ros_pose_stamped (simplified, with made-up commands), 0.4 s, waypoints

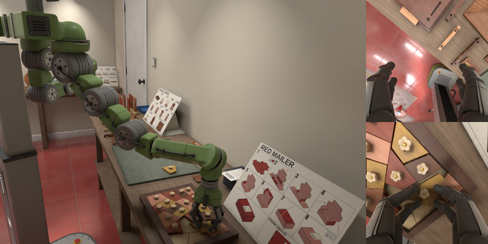R 288 -724 38, 0 0 -100, 45 -90 0, 29, tips 19 -24 146, 18 21 146, -18 21 146, -18 -21 146. L 459 461 210, 0 0 -100, 34 -94 0, 126, tips 18 74 147, 18 -74 147, -18 -74 147, -18 74 147. Base. Camera -303 -1172 640, 68 67 -30, 71 -70 4
right_pose: {position: {x: 0.2883, y: -0.7238, z: 0.0377}, orientation: {x: -0.973, y: -0.229, z: 0.001, w: 0.000}}
right_gripper: {position: 0.0289}
right_thumb: {thumb_x: 0.0186, thumb_y: -0.0238, thumb_z: 0.1462}
right_index: {index_x: 0.0184, index_y: 0.0211, index_z: 0.1464}
right_middle: {middle_x: -0.0184, middle_y: 0.0209, middle_z: 0.1464}
right_ring: {ring_x: -0.0184, ring_y: -0.0210, ring_z: 0.1465}
left_pose: {position: {x: 0.4591, y: 0.4611, z: 0.2102}, orientation: {x: -0.985, y: -0.171, z: 0.002, w: 0.001}}
left_gripper: {position: 0.1261}
left_thumb: {thumb_x: 0.0184, thumb_y: 0.0740, thumb_z: 0.1466}
left_index: {index_x: 0.0184, index_y: -0.0741, index_z: 0.1465}
left_middle: {middle_x: -0.0184, middle_y: -0.0741, middle_z: 0.1465}
left_ring: {ring_x: -0.0184, ring_y: 0.0741, ring_z: 0.1465}
base: {forward: 0.0000, left: 0.0000, turn_left: 0.000}

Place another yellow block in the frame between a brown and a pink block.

right_pose: {position: {x: 0.2886, y: -0.7241, z: 0.0420}, orientation: {x: -0.973, y: -0.229, z: 0.001, w: 0.001}}
right_gripper: {position: 0.0287}
right_thumb: {thumb_x: 0.0187, thumb_y: -0.0220, thumb_z: 0.1464}
right_index: {index_x: 0.0184, index_y: 0.0219, index_z: 0.1465}
right_middle: {middle_x: -0.0184, middle_y: 0.0227, middle_z: 0.1463}
right_ring: {ring_x: -0.0184, ring_y: -0.0217, ring_z: 0.1467}
left_pose: {position: {x: 0.4592, y: 0.4609, z: 0.2102}, orientation: {x: -0.985, y: -0.171, z: 0.002, w: 0.000}}
base: {forward: -0.0001, left: -0.0001, turn_left: 0.000}
